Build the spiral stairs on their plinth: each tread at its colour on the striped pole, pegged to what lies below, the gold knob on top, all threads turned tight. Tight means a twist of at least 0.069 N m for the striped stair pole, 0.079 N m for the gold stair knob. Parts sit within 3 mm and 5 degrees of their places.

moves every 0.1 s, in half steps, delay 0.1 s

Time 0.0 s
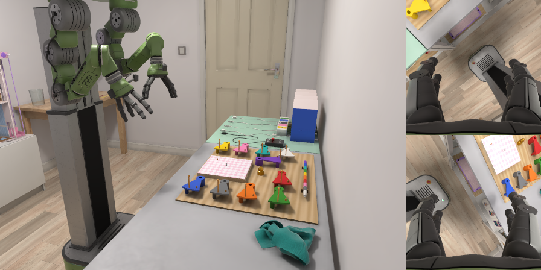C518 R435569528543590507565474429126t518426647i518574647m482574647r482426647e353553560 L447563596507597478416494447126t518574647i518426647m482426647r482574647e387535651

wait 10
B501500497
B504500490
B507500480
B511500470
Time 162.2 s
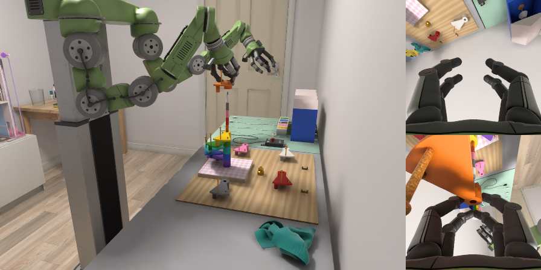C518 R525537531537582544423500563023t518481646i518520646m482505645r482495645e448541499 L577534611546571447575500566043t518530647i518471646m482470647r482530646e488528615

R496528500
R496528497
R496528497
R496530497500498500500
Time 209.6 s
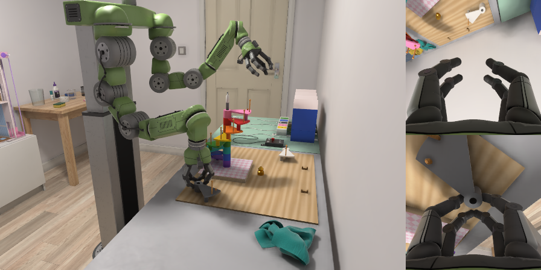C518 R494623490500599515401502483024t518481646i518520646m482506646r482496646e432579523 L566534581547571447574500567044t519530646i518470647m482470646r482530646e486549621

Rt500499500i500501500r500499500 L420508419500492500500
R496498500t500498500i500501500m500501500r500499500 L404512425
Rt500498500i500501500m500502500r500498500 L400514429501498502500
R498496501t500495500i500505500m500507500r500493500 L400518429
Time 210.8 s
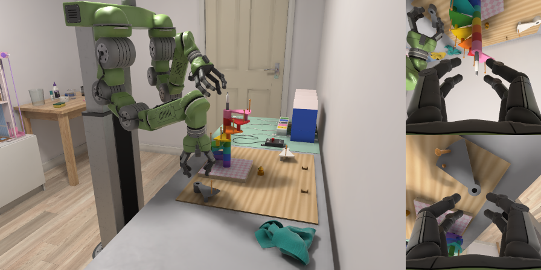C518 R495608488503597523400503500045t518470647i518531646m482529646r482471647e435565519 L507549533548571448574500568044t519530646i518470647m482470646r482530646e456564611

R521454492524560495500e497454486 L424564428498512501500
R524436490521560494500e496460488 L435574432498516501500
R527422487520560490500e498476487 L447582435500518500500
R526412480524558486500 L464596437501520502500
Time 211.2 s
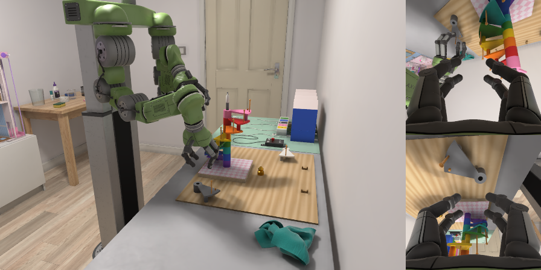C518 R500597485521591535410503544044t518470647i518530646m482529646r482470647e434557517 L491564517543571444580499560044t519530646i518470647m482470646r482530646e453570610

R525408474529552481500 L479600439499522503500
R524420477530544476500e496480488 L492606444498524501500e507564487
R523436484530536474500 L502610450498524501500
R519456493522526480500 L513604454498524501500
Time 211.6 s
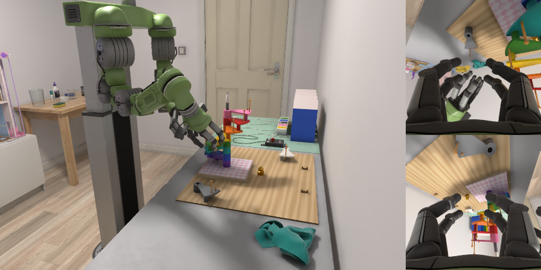C518 R507579480547578541433502574044t518470647i518530646m482529646r482470647e433553513 L487587503533572439588500547044t519530646i518470647m482470646r482530646e454580608

R513474498513516489500 L521600461500520500500
R505486502 L522584469498516501500
Re507542487 L521566474498512501500
R499500503499500498500 L514538484
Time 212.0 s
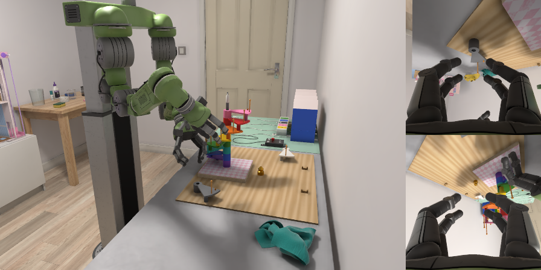C518 R510573479557571542441500581044t518470647i518530646m482529646r482470647e432554513 L490607494524572435594500534044t519530646i518470647m482470646r482530646e456583606

hold
hold
hold
Re509528487 L500498504
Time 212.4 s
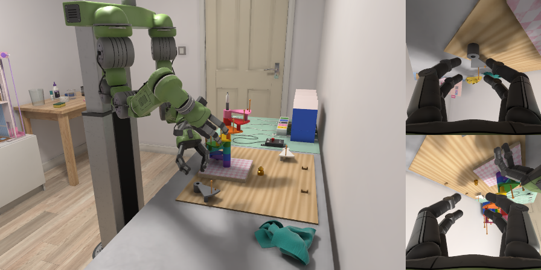C518 R510574479557571541441500581044t518470647i518530646m482529646r482470647e432555513 L492611493523572435594500533044t519530646i518470647m482470646r482530646e456584606

Re509528487
R499498503e506524490 Le500498500
L501498502500502500500
L501508493500500500500
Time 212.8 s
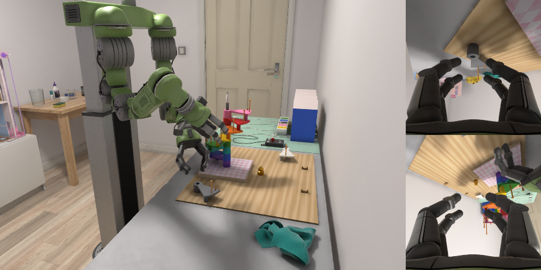C518 R510574479557571541441500581044t518470647i518530646m482529646r482470647e433559512 L492611493523572435594500533044t519530646i518470647m482470646r482530646e456583606

L505524478
L506536468500498500500
L510538466
L510532471
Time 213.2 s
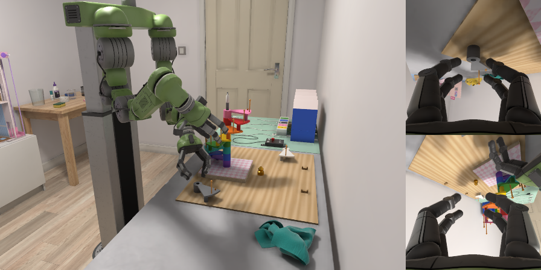C518 R509573480557571541441500581044t518470647i518530646m482529646r482470647e433559512 L493616487523572435594500534044t519530646i518470647m482470646r482530646e458583601

L507524479
L504514489
L501506497
hold
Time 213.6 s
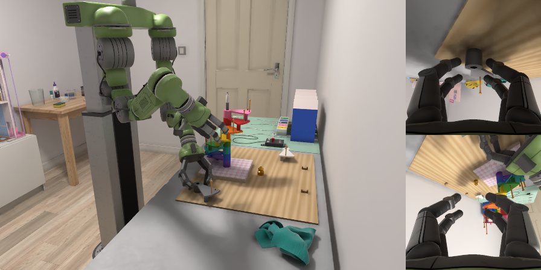C518 R510574479557571541441500581044t518470647i518530646m482529646r482470647e433559512 L495621483523572435594500534044t519530646i518470647m482470646r482530646e459583598

hold
Lt500495500i500505500m500505500r500495500
hold
Lt500495500i500505500m500505500
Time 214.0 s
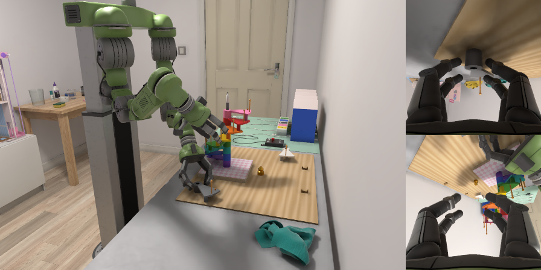C518 R510573479557571541441500581044t518470647i518530646m482529646r482470647e433559512 L495621483523572435594500534038t519526646i518473647m482474646r482527646e459583598

Lt500495500i500505500m500505500r500496500
Lt500495500i500505500m500505500r500496500
Lt500495500i500505500m500505500r500496500
Lt500495500i500505500m500505500r500496500
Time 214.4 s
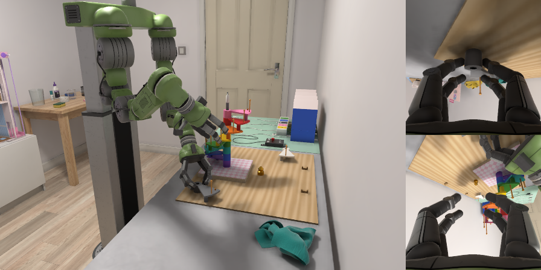C518 R510573479557571541441500581044t518470647i518530646m482529646r482470647e433559512 L495621483523572435594500534028t519521647i518478647m482479646r482522646e459583598

Lt500501500i500500499m500505500r500496500
Lt500501500m500505500r500496500
Li500500499m500505500r500496500
Lm500505500r500496500
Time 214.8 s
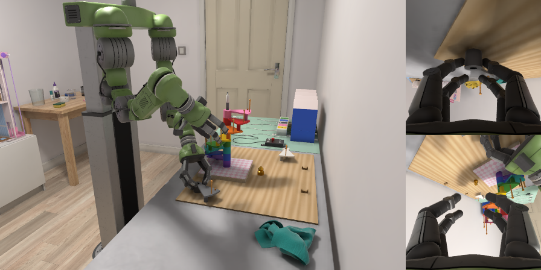C518 R510573479557571541441500581044t518470647i518530646m482529646r482470647e433559512 L495621483523572435594500534029t519522647i518477646m482485647r482518646e459583598

Li500499500m500505500r500496500
Lm500505500r500496500
Lm500505500r500496500
Lm500505500r500496500
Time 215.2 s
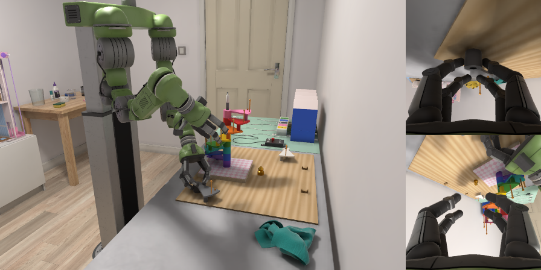C518 R510573479557571541441500581044t518470647i518530646m482529646r482470647e433559512 L495621483523572435594500534030t519522647i518476646m482490647r482513646e459583598

Lm500505500r500496500
Lm500504500r500496500
Lr500495500
Lr500495500
Lr500495500
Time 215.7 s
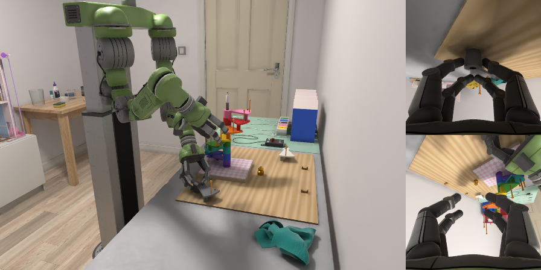C518 R510573479557571541441500581044t518470647i518530646m482529646r482470647e433559512 L495621483523572435594500534030t519522647i518476646m482494647r482508647e459583598

Lt500490497i500512497m500514493r500488494
Lt500497499i500501500m500502499r500497499
Lt500498499i500502500m500505498r500495498
Lt500489496i500516495m500517491r500482491
Lt500481492i500529488m500529482r500470482
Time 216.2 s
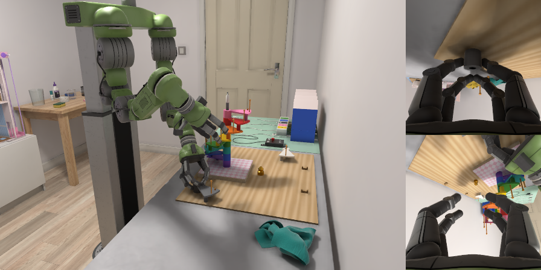C518 R510573479557571541441500581044t518470647i518530646m482529646r482470647e433559512 L495621483523572435594500534027t519520646i518477646m482494647r482507647e459583598

Lt500477490i500533484m500533477r500466478
Lm500533478
hold
hold
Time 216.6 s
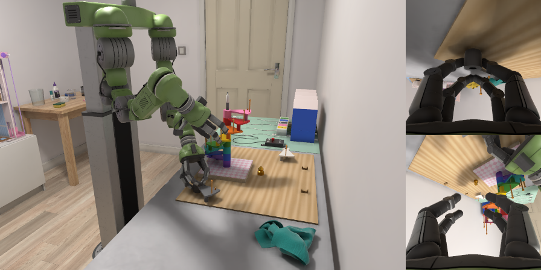C518 R510573479557571541441500581044t518470647i518530646m482529646r482470647e433559512 L495621483523572435594500534023t519518646i518479646m482495646r482505646e459583598

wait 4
L498480501
L497460504
L495448516500496500500
L489442532500492500500
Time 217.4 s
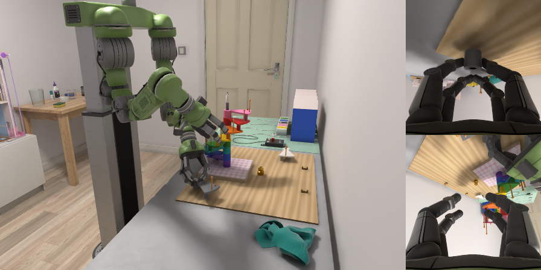C518 R510574479557571542441500581044t518470647i518530646m482529646r482470647e433559512 L494615484524572435594500535023t519518646i518479646m482495646r482505646e458582598

L482428554500488500500
L476414568499486498500
L475408575499484498500
L478406576500484500500
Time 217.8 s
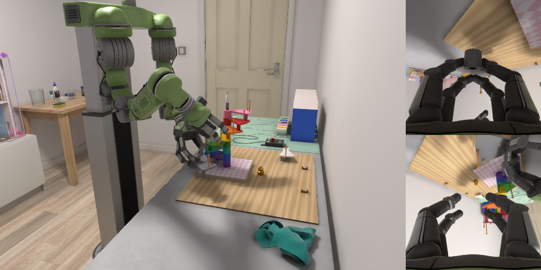C518 R509573480557571542441500581044t518470647i518530646m482529646r482470647e433559512 L490597497531572437590500544023t519518646i518479646m482495646r482505646e455581607

L479406575500484500500
L479406575502482499500
L481406574503482501500
L485404572500482500500
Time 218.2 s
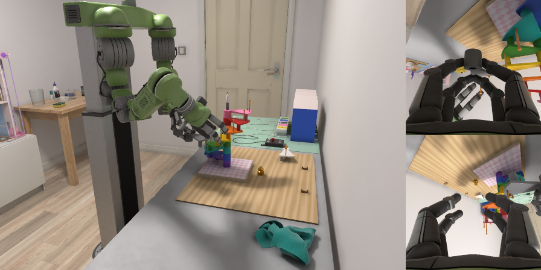C518 R510573479557571542441500581044t518470647i518530646m482529646r482470647e433559512 L486577513538572442584500554023t519518646i518479646m482495646r482505646e452577612

L490404570500482500500
L495408565502482499500
L503418555502484499500
L508426543500484500500
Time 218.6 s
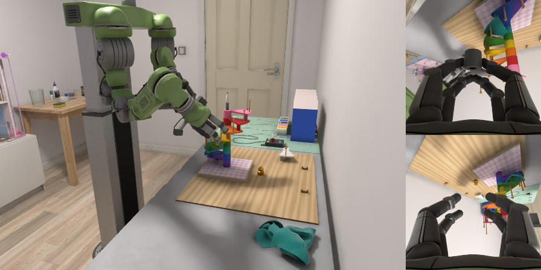C518 R510573480557571541441500581044t518470647i518530646m482529646r482470647e433559512 L485558527545571447576500565023t519518646i518479646m482495646r482505646e451570612

L520430535500482500500
L535428530502478499500e510460457
L562428516502472499500e517456440
L584430503500466500500
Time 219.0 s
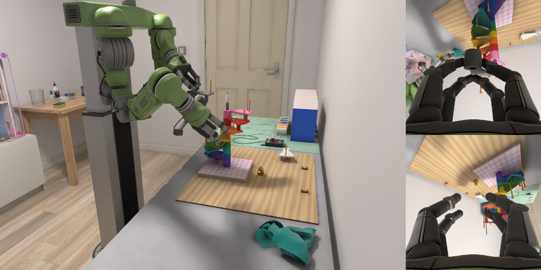C518 R509573480557571541441500581044t518470647i518530646m482529646r482470647e433558512 L494543533553572455565499576023t519518646i518479646m482495646r482505646e454561604

L597442492500462500500
L600456486499458498500
L601472483499450498500
L593490485499446498500
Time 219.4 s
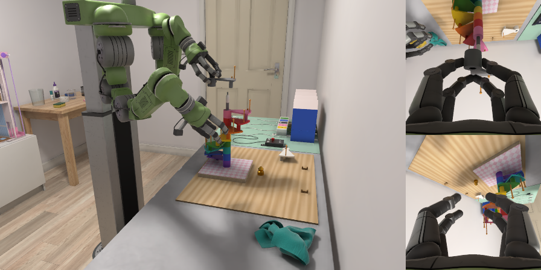C518 R510574479557571541441500581044t518470647i518530646m482529646r482470647e433558512 L516533530564572475537500593023t519518646i518479646m482495646r482505646e461549591

L564508490500450496500
L531522496500460496500
L509518500498478496500
L499506503
